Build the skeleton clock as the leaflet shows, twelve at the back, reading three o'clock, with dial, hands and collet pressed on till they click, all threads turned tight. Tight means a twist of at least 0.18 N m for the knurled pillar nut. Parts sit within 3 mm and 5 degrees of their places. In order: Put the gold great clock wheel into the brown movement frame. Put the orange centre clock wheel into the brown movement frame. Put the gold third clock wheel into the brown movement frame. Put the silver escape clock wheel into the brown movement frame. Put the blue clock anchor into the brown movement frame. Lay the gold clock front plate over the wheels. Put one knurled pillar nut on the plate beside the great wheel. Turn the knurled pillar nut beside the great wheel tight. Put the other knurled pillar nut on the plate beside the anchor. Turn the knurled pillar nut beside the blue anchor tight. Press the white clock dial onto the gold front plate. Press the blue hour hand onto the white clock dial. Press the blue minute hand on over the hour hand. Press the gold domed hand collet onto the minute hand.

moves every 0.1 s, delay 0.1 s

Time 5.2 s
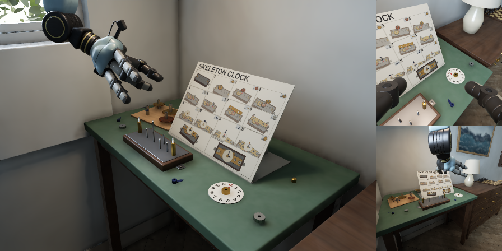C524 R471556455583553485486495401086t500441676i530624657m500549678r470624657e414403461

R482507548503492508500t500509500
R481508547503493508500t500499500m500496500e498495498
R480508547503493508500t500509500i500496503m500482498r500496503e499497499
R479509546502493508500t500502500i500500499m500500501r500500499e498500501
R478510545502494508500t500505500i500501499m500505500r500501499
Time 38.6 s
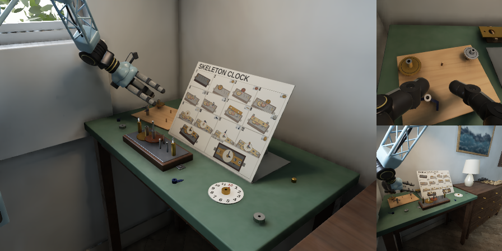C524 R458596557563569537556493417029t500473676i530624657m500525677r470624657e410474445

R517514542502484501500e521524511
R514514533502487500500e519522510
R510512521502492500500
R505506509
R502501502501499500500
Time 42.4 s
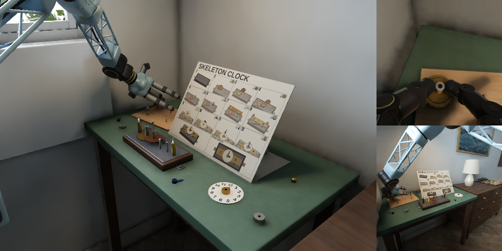C524 R464610575552568551573495431011t500483676i530624657m500518679r470624657e417488452

Rt500506497i500495504m500488495r500495505
Rt500510495i500493506m500482492r500493506
Rt500511494i500492506m500482492r500493506
Rt500512495i500492506m500482493r500492506
R500497500i500492506r500492506
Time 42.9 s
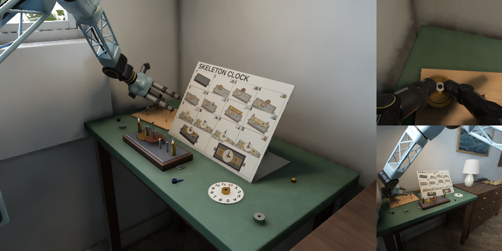C524 R464610575552568551573495431008t500484676i530617663m500516678r470617663e417488452

R500495500i500492505r500492506
R500493500i500492505r500492505
R500493499i500492505r500493504
R500493499i500492505r500495503
R500493500i500492504r500494503
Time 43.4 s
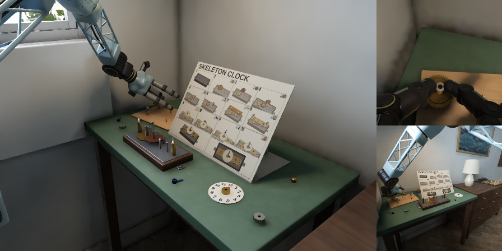C524 R464608575552568551573496431008t500484676i530605671m500516678r470605671e417486451

R500492500i500492504r500494503
R500490500
R500486500i500496502r500495502
R500484500
R500489499r500496502
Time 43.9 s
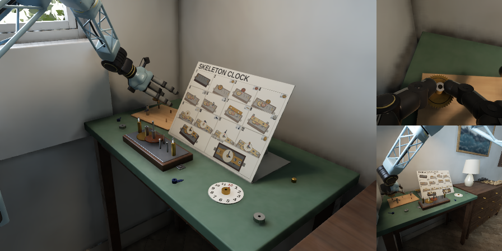C524 R464602575552568551573496431008t500484676i530595676m500516678r470598675e417483449

hold
hold
hold
R498495487500504500500
R496490474500510500500e492484491
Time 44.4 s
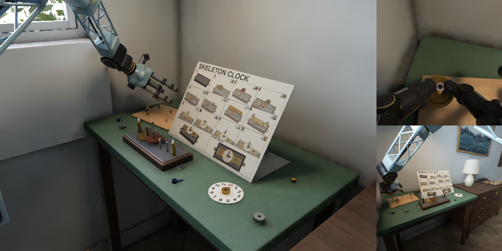C524 R464600573553569550571496430008t500484676i530595676m500516678r470595677e416481448

R498485464500515499500e490481488
R502485460500518499500
R507487459499519500500
R509486460499519500500
R511487463499520500500
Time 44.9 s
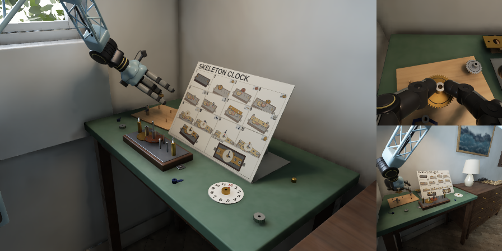C524 R466593552566568532547496412008t500484676i530595676m500516678r470595677e411471442

R511488465499520500500
R512489466499520500500
R513491466499520500500
R513491467498520500500
R512491467498520500500
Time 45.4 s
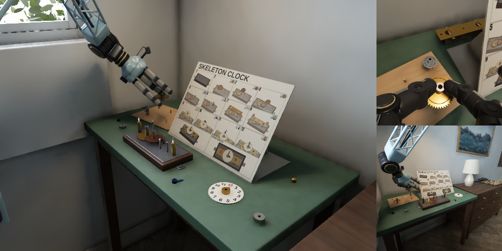C524 R473587533573569506513495401008t500484676i530595676m500516678r470595677e409468439

R512492467499520500500e505500498
R512492467499520499500e506501498
R512493467499520500500
R510494467499520500500
R510495466499520500500
